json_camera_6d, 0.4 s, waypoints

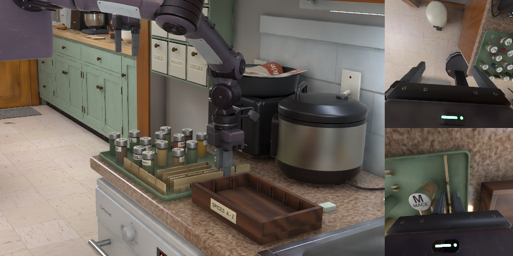R 84 115 1521, -1 97 25, 52 22 -82, 18. L -220 -260 1907, -2 97 25, 55 22 -80, 110. Base. Camera 527, 1 -97 -25
{"right": {"position": [0.084, 0.115, 1.521], "rotation": [0.853, -0.120, 0.507, 0.521, 0.222, -0.824], "gripper": 0.018}, "left": {"position": [-0.220, -0.260, 1.907], "rotation": [0.832, -0.127, 0.540, 0.555, 0.220, -0.803], "gripper": 0.110}, "base": [0.000, 0.000, 0.000]}

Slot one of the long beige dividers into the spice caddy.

{"right": {"position": [0.084, 0.114, 1.521], "rotation": [0.854, -0.121, 0.507, 0.521, 0.222, -0.824], "gripper": 0.000}, "left": {"position": [-0.220, -0.260, 1.907], "rotation": [0.832, -0.128, 0.540, 0.555, 0.219, -0.803], "gripper": 0.110}, "base": [0.000, 0.000, 0.000]}
